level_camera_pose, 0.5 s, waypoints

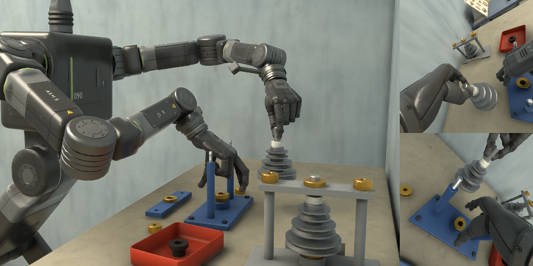R 51 294 1057, 0 100 0, 96 0 -27, 89, tips 15 -5 124, 24 99 126, 6 100 126, -10 40 66, -22 39 60. L 190 170 1076, 1 100 -9, -16 9 98, 1, tips 17 -37 124, 16 -60 125, 7 -45 63, -10 -43 56, -22 -42 51. Base. Camera 1168, 0 15 99, 100 1 0
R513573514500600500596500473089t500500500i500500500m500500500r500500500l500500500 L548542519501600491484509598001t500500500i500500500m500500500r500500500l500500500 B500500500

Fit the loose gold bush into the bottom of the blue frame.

R513574515498600500596502473059t500510501i500479499m500477500 L548541519501600491484510598000t505459475i509540475
